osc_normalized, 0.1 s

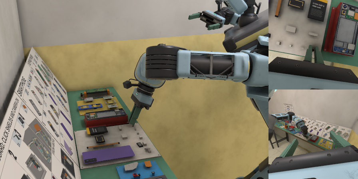R 322 -291 361, 54 84 -7, 79 -48 37, 110. L 542 157 26, 37 22 -90, 51 -86 -1, 9. Base. Camera 195 1258 501, 28 -92 -29, -96 -28 -4

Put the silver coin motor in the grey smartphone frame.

[0.000, 0.000, 0.000, 0.000, 0.000, 0.000, -1.00, 0.009, -0.011, 0.056, 0.000, 0.000, 0.000, 0.84, 0.000, 0.000, 0.000]
